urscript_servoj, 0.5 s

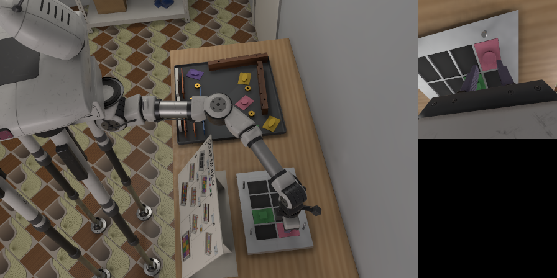R joints 9 93 108 63 79 75 -63, 738 -411 62, 0 0 -100, -14 -99 0, 41. Torso joints 684. Base. Camera 445 -861 1336, 7 56 -82, 97 -23 -7
servoj([0.1653, 1.6222, 1.8894, 1.1057, 1.3807, 1.3103, -1.0970])
rq_move(161)
set_torso([0.684])
set_base([0.000, 0.000, 0.0000])

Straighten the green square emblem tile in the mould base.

servoj([-0.0229, 1.6910, 1.9013, 1.4826, 1.4184, 1.2463, -1.2751])
